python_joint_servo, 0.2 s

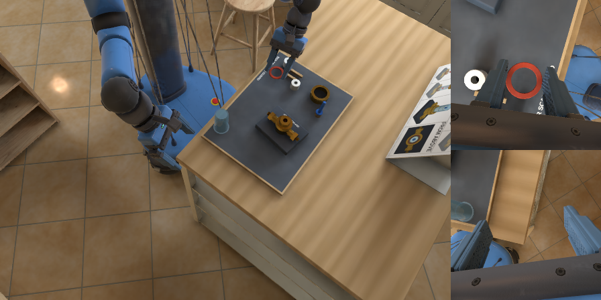R joints 22 2 114 26 -97 130, 501 -283 151, 43 30 -85, 57 -82 0, 94. L joints 1 -6 108 28 -91 112, 432 119 68, 17 -47 -87, -94 -35 0, 46. Torso joints 794. Base. Camera 838 -433 956, -30 27 -92, 62 78 2
right.servo_j([0.389, 0.036, 1.982, 0.455, -1.686, 2.271])
right.gripper.move(0.094)
left.servo_j([0.024, -0.113, 1.886, 0.490, -1.589, 1.957])
left.gripper.move(0.046)
torso.move(0.794)
base.move(0.000, 0.000, 0.000)

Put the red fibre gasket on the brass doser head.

right.servo_j([0.389, 0.037, 1.980, 0.455, -1.686, 2.271])
left.servo_j([-0.055, -0.029, 1.871, 0.458, -1.582, 2.129])
left.gripper.move(0.042)
